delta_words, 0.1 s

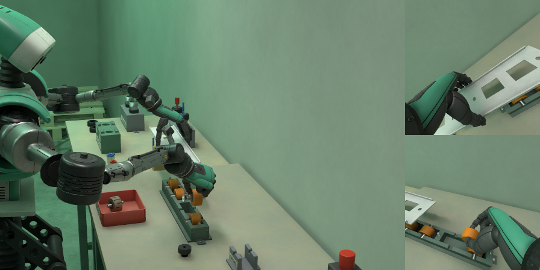R -14 675 1650, -15 84 52, 96 0 27, 10, tips 15 29 124, 15 65 125, 6 45 63, -10 43 56, -22 42 51. L -95 642 1983, 1 100 -2, -97 1 -25, 84, tips 15 2 125, 21 -96 125, 4 -97 126, -13 -97 122, -27 -94 108. Base. Camera 796, 0 30 96, 100 -1 0

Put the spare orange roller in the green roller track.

R left 19 down 8 away 35 tipnear 2 tipright 1 close 10t502519494i504481494m500500500r500499500l501499500 L up 1 close 15t501460498i499524501m501513500r500506501l500499499 B500500500
